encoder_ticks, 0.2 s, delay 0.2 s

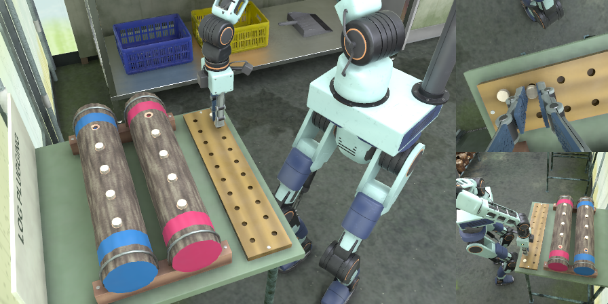R joints -76 -49 -121 129 -69 45 28, 245 -301 54, 0 -1 -100, 40 92 -1, 18. Torso joints 357. Base. Camera 893 420 887, -49 -51 -71, -72 69 0
1184,1489,671,3514,1268,2555,2362,18,357,0,0,2048

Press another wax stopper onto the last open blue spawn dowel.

1216,1540,794,3445,1417,2662,2270,0,357,0,0,2048
